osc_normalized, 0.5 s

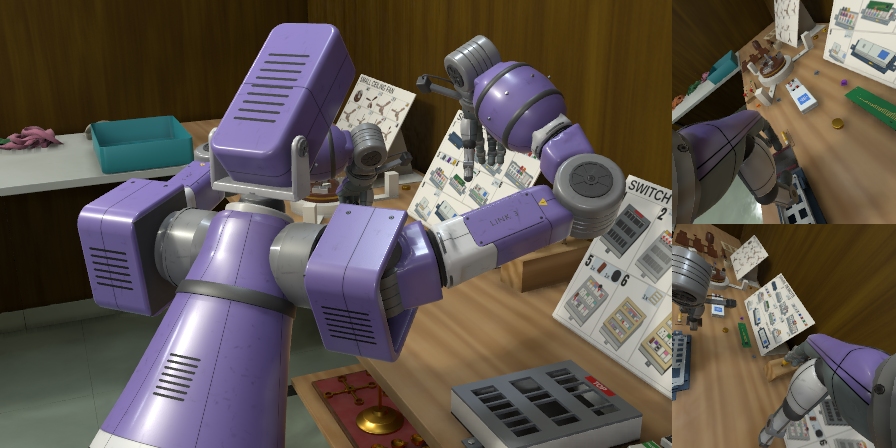R 500 -225 308, 0 0 -100, 100 0 0, 96, tips 15 -12 123, 21 106 124, 4 106 125, -13 107 122. L 647 63 105, -7 -7 -100, -71 -70 10, 20, tips 16 -22 107, 17 -70 108, 6 -45 63, -10 -42 56. Base. Camera -852 -567 696, 86 39 -34, 41 -91 -3

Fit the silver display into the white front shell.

[0.000, 0.000, 0.000, 0.000, 0.000, 0.000, -1.00, 0.000, 0.000, 0.000, 0.000, 0.000, 0.000, 0.000, 0.000, 0.000, 0.000, 0.000, 0.000, 0.000, 0.000, 0.000, 0.000, 0.000, 0.000, 0.88, 0.000, 0.000, 0.000, 0.000, 0.000, 0.000, 0.000, 0.000, 0.000, 0.000, 0.000, 0.000, -0.670, -0.284, -0.006]
